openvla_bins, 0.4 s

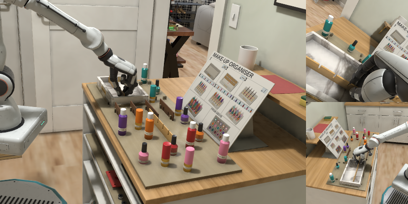R -137 -45 1577, -5 90 43, 94 -10 32, 2, tips 21 54 177, 34 77 178, 9 78 178, -15 61 79, -31 59 72. Camera 668, 8 -91 -40

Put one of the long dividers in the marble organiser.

130 113 120 128 128 128 29 128 123 128 128 134 128 128 133 128 128 127 132 128 126 132
